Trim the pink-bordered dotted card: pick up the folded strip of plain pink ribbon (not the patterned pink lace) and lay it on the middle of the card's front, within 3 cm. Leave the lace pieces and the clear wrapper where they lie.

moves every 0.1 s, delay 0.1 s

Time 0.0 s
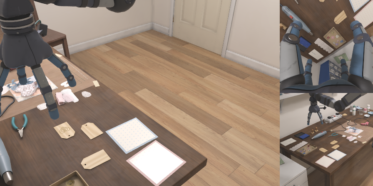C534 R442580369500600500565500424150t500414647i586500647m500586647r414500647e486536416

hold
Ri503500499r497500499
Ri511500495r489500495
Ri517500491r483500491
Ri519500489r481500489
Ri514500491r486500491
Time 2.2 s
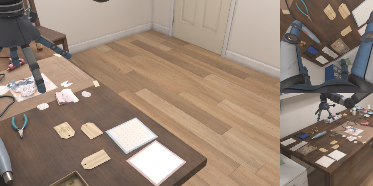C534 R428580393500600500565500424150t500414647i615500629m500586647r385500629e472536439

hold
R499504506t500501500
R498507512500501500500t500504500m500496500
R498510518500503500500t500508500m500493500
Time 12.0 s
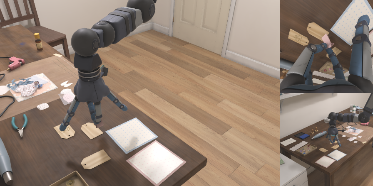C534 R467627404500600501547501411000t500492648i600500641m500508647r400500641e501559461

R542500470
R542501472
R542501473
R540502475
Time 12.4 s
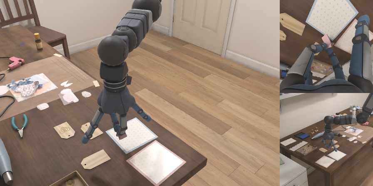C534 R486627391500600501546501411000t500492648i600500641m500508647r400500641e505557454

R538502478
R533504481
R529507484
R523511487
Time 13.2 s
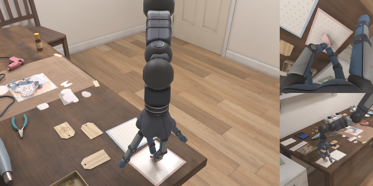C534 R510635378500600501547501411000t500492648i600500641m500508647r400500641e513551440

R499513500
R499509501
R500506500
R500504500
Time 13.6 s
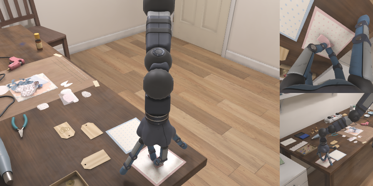C534 R510641377500600500547500411000t500492648i600500641m500508647r400500641e513549437

hold
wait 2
Rt500513492i502500498m500482488r498500498
Rt500502496i504500497m500495494r496500497
Rt500490498i512500491m500510498r488500491
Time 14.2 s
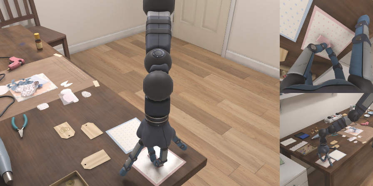C534 R510642377500600500547500411000t500492648i600500641m500508647r400500641e513548436

Rt500485500m500515500
Rt500485501m500517502
Rt500492501i504500497m500510502r496500497
Ri504500496r496500496
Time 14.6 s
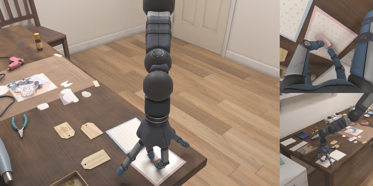C534 R510642377500600500547500411024t500479647i610500633m500519646r390500633e513548437

Ri504500496r496500496
R500498500t500497500m500503500
R500493500t500494500m500507500
R500484500t500491500i501500499m500510500r499500499
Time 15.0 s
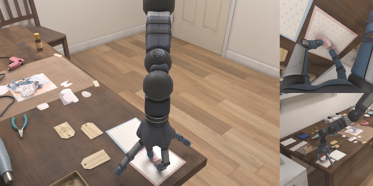C534 R510642377500600500547500411031t500476647i614500630m500523647r386500630e513548437

R500474500t500489500m500512500
R500466500t500491500m500510500
R500459500
R500461500
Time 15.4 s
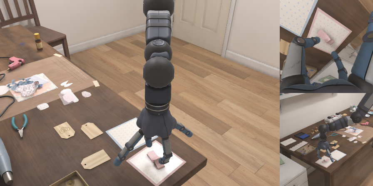C534 R510631377500600500547500411054t500464647i615500629m500535647r385500629e513552442

R500469500
R500481500
R500492499
hold
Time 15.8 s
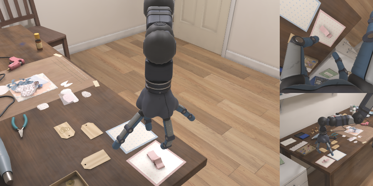C534 R510617378500600500547500412060t500462647i615500629m500538647r385500629e513553444

R500500500
hold
hold
hold
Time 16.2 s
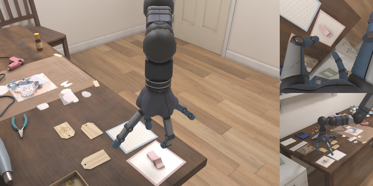C534 R510617377500600500547500412060t500462647i615500629m500538647r385500629e513553444

hold
hold
hold
hold
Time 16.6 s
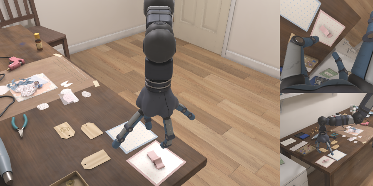C534 R510617377500600500547500411060t500462647i615500629m500538647r385500629e513553444

hold
hold
hold
hold
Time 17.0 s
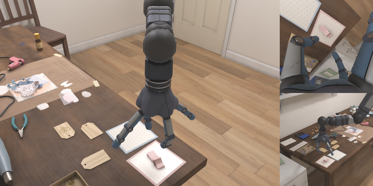C534 R510617377500600500547500411060t500462647i615500629m500538647r385500629e513553444

done
